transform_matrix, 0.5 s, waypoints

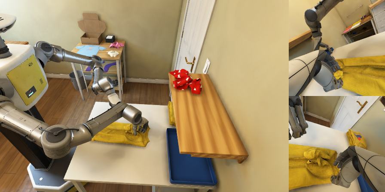R 745 -96 888, -12 -17 -98, 57 79 -21, 31, tips 15 27 134, 25 74 136, 6 75 135, -11 75 132. L 585 34 891, 14 -18 -97, -62 75 -23, 32, tips 15 -26 134, 25 -75 135, 7 -75 135, -11 -75 132. Base. Camera 783 -682 1697, -1 76 -65, 100 5 4
right matrix: -0.811 0.574 -0.115 0.745 0.586 0.792 -0.171 -0.096 -0.007 -0.206 -0.978 0.888; gripper: 0.031; thumb: 0.015 0.027 0.134; index: 0.025 0.074 0.136; middle: 0.006 0.075 0.135; ring: -0.011 0.075 0.132
left matrix: -0.772 -0.620 0.139 0.585 -0.635 0.750 -0.182 0.034 0.009 -0.229 -0.973 0.891; gripper: 0.032; thumb: 0.015 -0.026 0.134; index: 0.025 -0.075 0.135; middle: 0.007 -0.075 0.135; ring: -0.011 -0.075 0.132
base: 0.000 0.000 0.000

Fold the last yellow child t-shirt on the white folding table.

right matrix: -0.438 0.899 0.016 0.782 0.899 0.438 0.006 -0.127 -0.002 0.017 -1.000 0.856; gripper: 0.032; thumb: 0.015 0.026 0.134
left matrix: -0.428 -0.903 0.039 0.783 -0.904 0.428 -0.016 0.017 -0.002 -0.042 -0.999 0.856; thumb: 0.014 -0.027 0.134; index: 0.025 -0.075 0.136
